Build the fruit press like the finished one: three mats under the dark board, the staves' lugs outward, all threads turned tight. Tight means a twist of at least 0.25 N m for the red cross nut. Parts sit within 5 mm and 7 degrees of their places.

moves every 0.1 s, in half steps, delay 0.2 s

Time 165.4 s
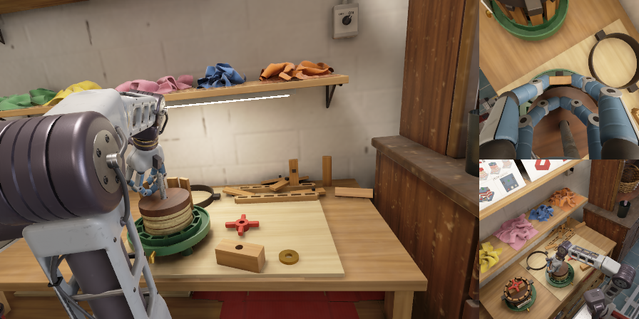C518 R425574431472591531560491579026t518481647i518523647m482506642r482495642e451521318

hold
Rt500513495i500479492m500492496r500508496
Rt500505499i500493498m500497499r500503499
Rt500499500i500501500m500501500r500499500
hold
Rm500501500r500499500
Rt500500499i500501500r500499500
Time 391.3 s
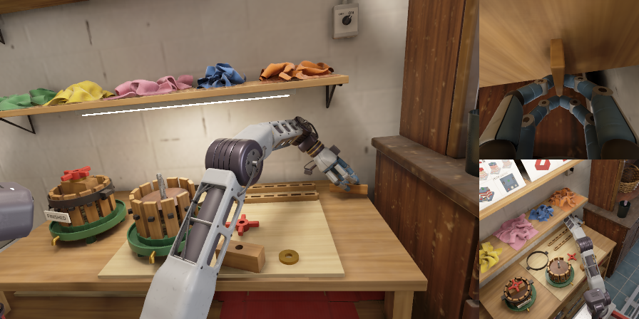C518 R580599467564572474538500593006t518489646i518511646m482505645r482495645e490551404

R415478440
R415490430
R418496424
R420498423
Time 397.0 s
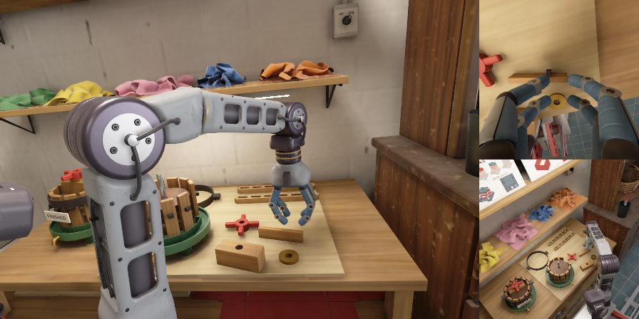C518 R525593408498600501589503455026t518479646i518521646m482521647r482479647e456519346

R518504494500570536500
R516504495497570538500
R515508496492568539500
R515510496489566541500
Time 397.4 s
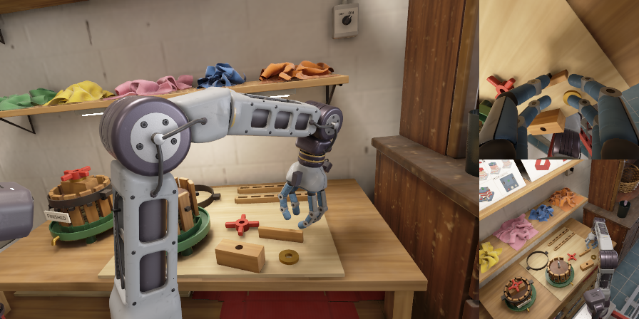C518 R527594407475596509553522418026t518479646i518521646m482521647r482479647e465520350

R513510495486566541500
R513512495482564542500
R512516496479562544500
R510518497477558546500
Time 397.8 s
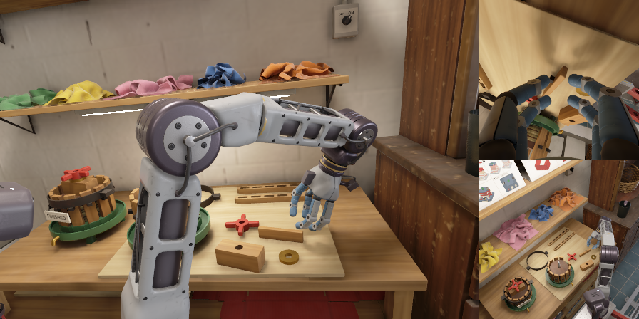C518 R529595406455587517503521402026t518479646i518521646m482521647r482479647e476523353

R506520498480548539500
R504518499482534529500
R503512500490518516500
hold
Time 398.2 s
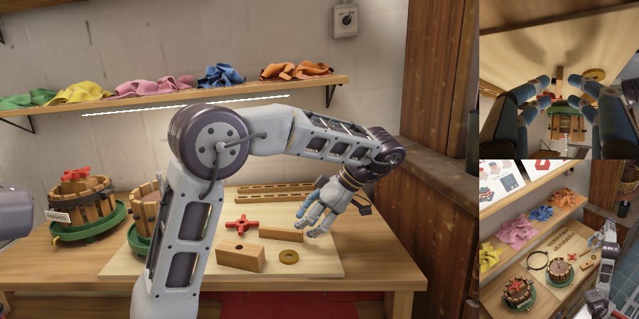C518 R530599406439576524466503406026t518479646i518521646m482521647r482479647e486526355

hold
R485508504497500502500
R473516508
R470522511497500502500
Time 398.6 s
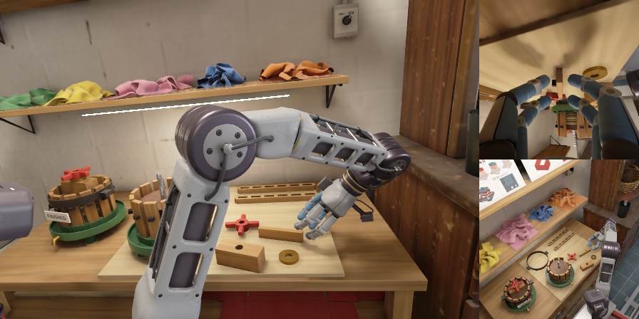C518 R530600406438574524464499407026t518479646i518521646m482521647r482479647e487527355

R476522508
R487516505
hold
hold
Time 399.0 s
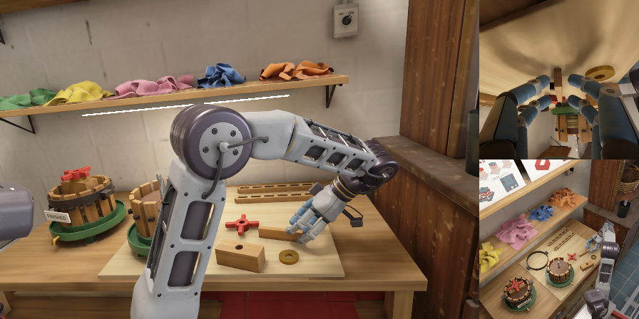C518 R525604408437574523464498407026t518479646i518521646m482521647r482479647e485526356

hold
Rt500503500i500497500m500497500r500503500
Rt500505500i500496500m500495500r500505500
hold
Rt500505500i500496500m500495500r500505500
Rt500505500i500496500m500495500r500505500
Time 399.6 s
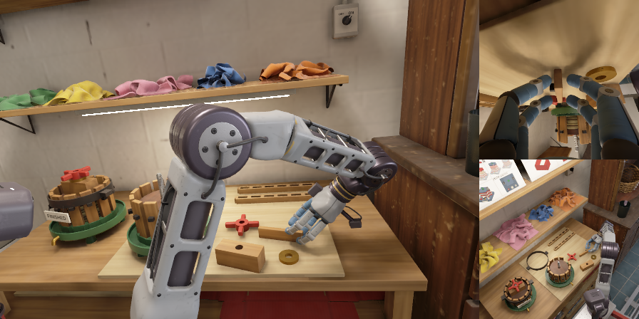C518 R525604408437574523464498407019t518483646i518518646m482517647r482483647e485526356

Rt500505500i500496500m500495500r500505500
Rt500505500i500496500m500495500r500505500
Rt500505500i500496500m500495500r500505500
Rt500499500i500501500m500495500r500505500
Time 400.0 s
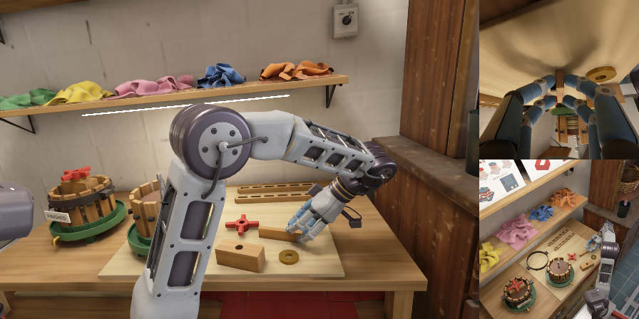C518 R525604408437574523464498407010t518489647i518514647m482512647r482488647e485526356

Rm500495500r500505500
Rt500502499i500498499m500499499r500501499
Rt500506498i500494498m500497498r500503498
hold
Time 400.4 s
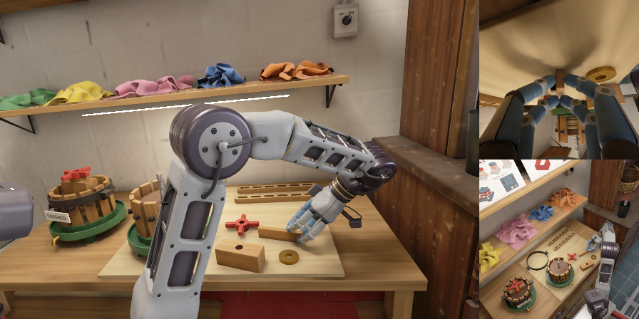C518 R525604408437574523464498407011t518488647i518515647m482507647r482493647e485526356

Rt500504499
R497488502
R492468503499502498500
R482448506499502496500
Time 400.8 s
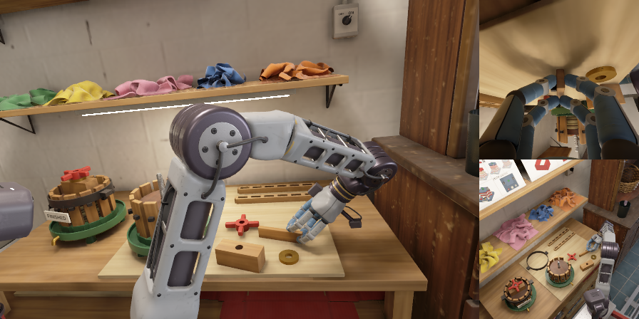C518 R525603408437574523464498407008t518490647i518514646m482507646r482493646e485526356

R472438509499502496500
R463436514499500496500
R455438517499500496500
R448446521499500496500
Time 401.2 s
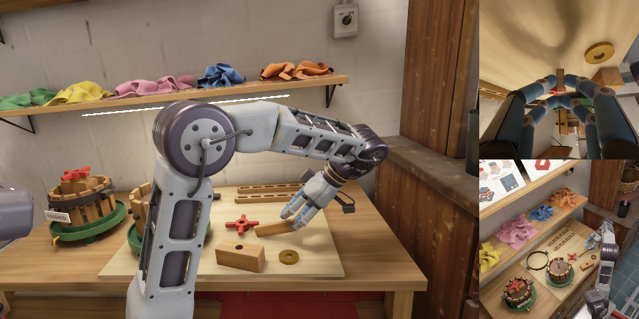C518 R520592410440576523463498407007t518491647i518513646m482507646r482493646e477523353

R443456524499502496500
R438468525498502494500
R434476526497500490500
R437486524496500488500
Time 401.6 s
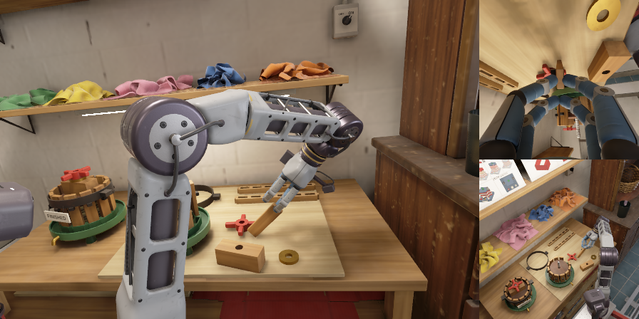C518 R508583414443579523462499408006t518491646i518513646m482507646r482493646e466521350

R446496522495500484500
R457502516494500482500
R465504514494500482500
R470506513492500483500
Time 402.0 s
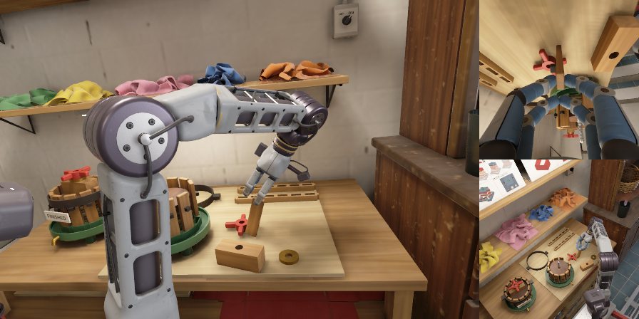C518 R498580419452586519462500407008t518490647i518514646m482507646r482493646e457519346

R471508512491500482500
R475500510493500485500
R484488505497500490500
R492484503
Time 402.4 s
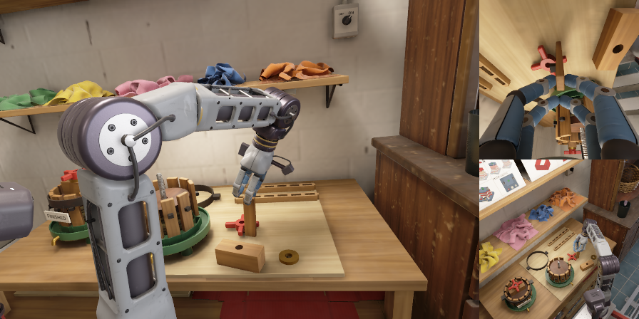C518 R492581421463592515462499408009t518490647i518514646m482507646r482493646e452519343

hold
R500496500
hold
hold
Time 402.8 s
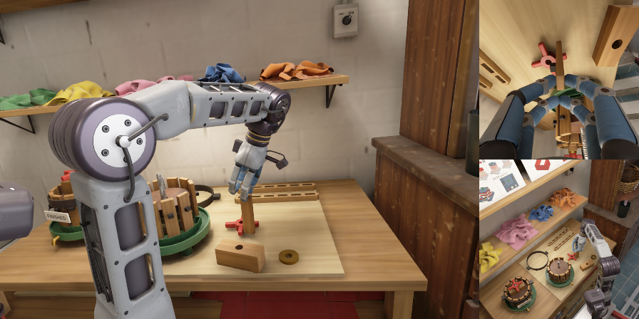C518 R491579421465592514462500408009t518490647i518514646m482507646r482493646e451519342

Rt500507497i500490497m500494497r500506497
R500498500500498497500t500508496i500488496m500492496r500508496
R498490501506486495500m500492496
R496480501514468492500m500492497r500508497
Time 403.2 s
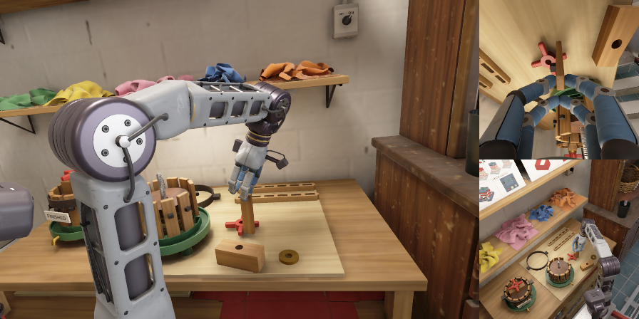C518 R491579421465593514462500407008t518490647i518514647m482506645r482494645e451519342

R493478501522444486500t500508497
R492480499528428481500
R490486500531418478500t500509496i500487495m500491496r500509496
R490490500531416478500t500511495i500485494m500489495r500511495
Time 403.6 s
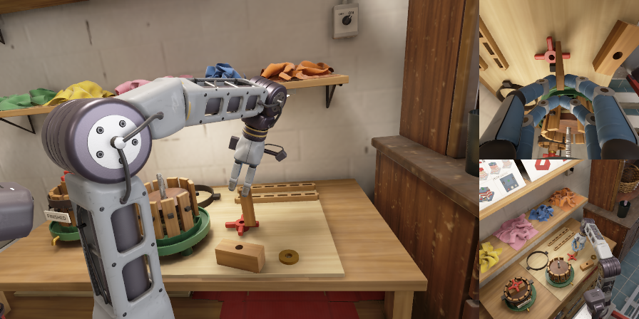C518 R490575421468594515497515401007t518490647i518514646m482506645r482494645e450519340

R492492499530416477500t500512494i500483493m500486493r500513493
R493490501529416475500t500514494i500481492m500484492r500515492
R494492502529414475500t500515493i500479490m500482491r500517491
R494492502526414475500t500516492i500476489m500481490r500519490
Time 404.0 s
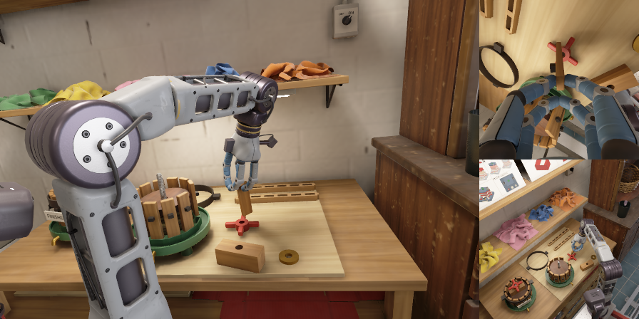C518 R489573421474595518555530422007t518491646i518513646m482505645r482494645e447519337

R496492501525416473500
R496492501523416472500
R496494501522414473500
R497494502519414472500
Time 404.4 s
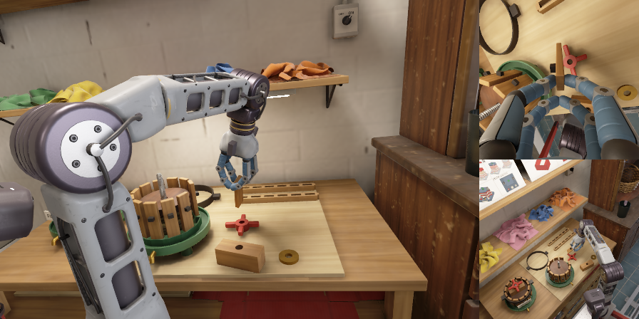C518 R488572422480596521593525473006t518491646i518513646m482505645r482495645e445519334

R497492502519414472500
R496492501518414471500
R496492501517412469500
R494492502515412471500
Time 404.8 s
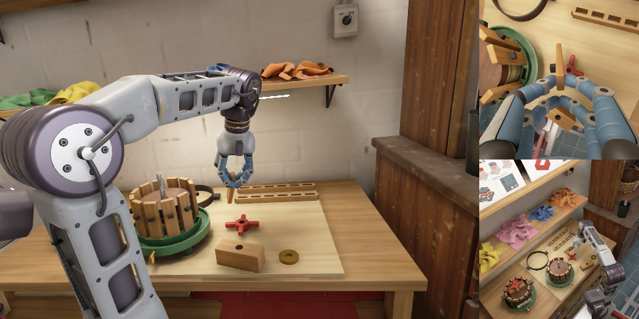C518 R487570422485596523594506534006t518491646i518513646m482505645r482495645e443519331

R492492503515414471500
R492494503514414469500
R491492502511414469500
R488492501511414469500
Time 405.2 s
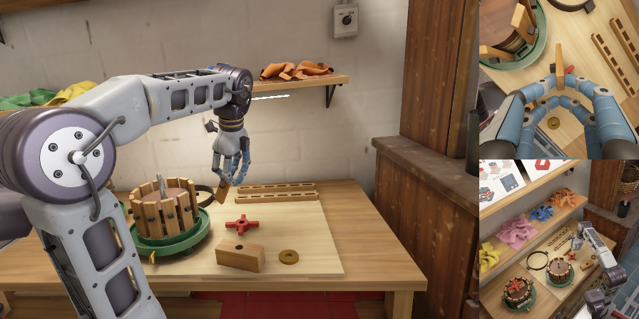C518 R486569423491596526556483581006t518491646i518513646m482505645r482495645e442519328

R484492502511414469500
R481492502510414467500
R478492502508414468500
R476492501507414467500
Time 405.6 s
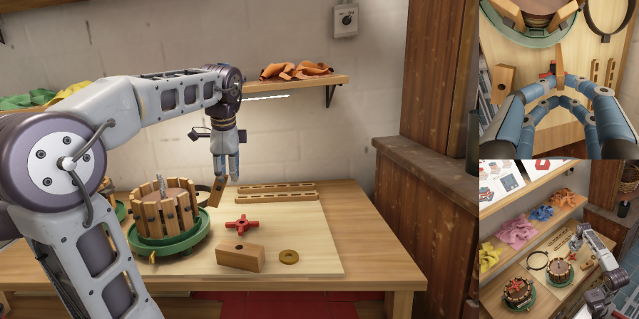C518 R483567423496596529495471596006t518491646i518513646m482505645r482495645e440520324

R473492501507414467500
R470492501507414467500
R466492501506414465500
R461494502505416464500
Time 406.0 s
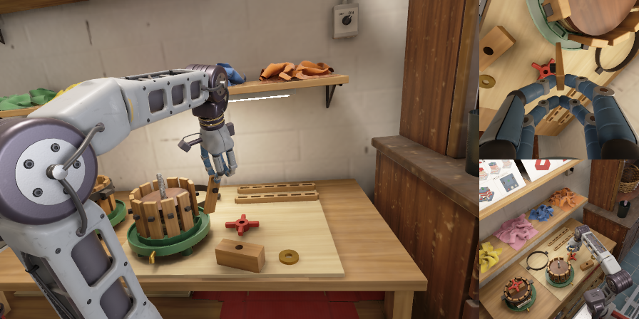C518 R478566423500595533435475572006t518491646i518513646m482505645r482495645e440521319

R457494503505418464500
R454496503504424466500
R448500502503446478500
R450504504501470489500
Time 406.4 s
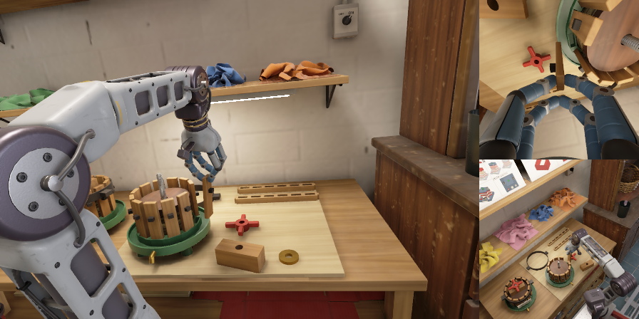C518 R470565424504593537403495523006t518491646i518513646m482505645r482495645e441522313

R467506503t500514494i500480491m500484492r500516492
Rt500509496i500487495m500491496r500509496
Rt500507497i500489496m500493497r500507497
R500500500500500500500
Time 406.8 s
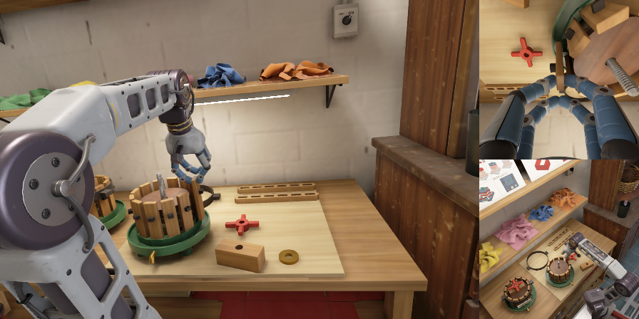C518 R463565425504593538401500510007t518491647i518513646m482505645r482494645e443523310

hold
hold
R491500502498502501500
R482502504497504502500
R481504505
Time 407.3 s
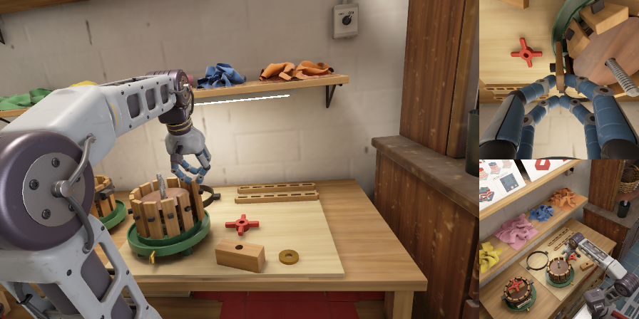C518 R463565425504593538401500510007t518490647i518514647m482506645r482494645e444523310

R487504503
R493504501498500501500
R497504500
R500506500
